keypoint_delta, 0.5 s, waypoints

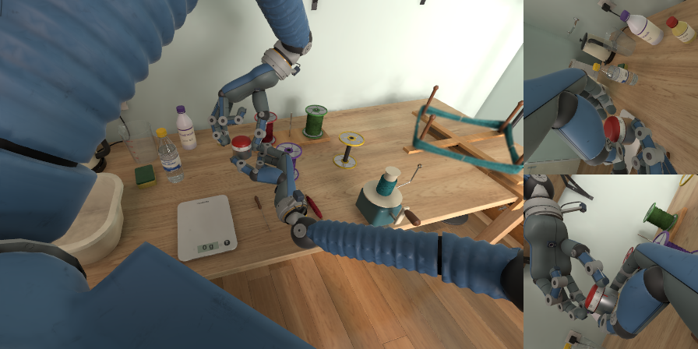R -55 474 616, -87 -14 47, 47 0 88, 33, tips 26 33 198, 27 114 200, 11 72 101, -19 69 90. L -67 424 625, -9 86 -51, 98 -1 -18, 70, tips 27 -26 198, 41 -122 200, 11 -123 200, -18 -65 106. Head 30 42. Camera 644, 0 68 74, 100 0 0

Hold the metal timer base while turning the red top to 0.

R500500500507500513493500487t503529493i504470493m500500500r500500500 L527499489437503487465501555t500500500i500500500r500500500
